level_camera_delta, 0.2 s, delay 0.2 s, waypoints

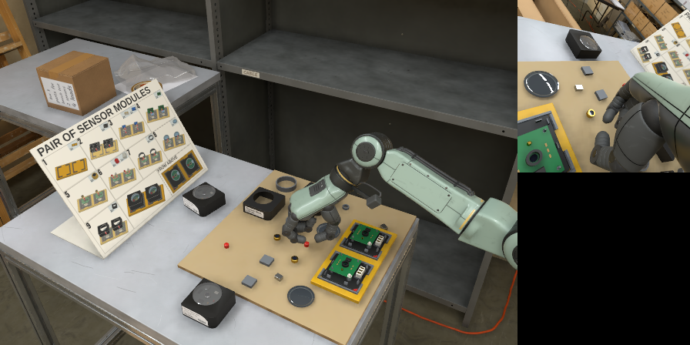R 90 778 820, 0 100 0, -100 0 -3, 7, tips 22 38 129, 24 75 131, 8 53 89, -13 49 79. Base. Camera 829, -2 58 82, 100 3 0

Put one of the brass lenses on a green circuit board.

R460516488499484500501t500501500i500500500m500499499r500500500 B501500500
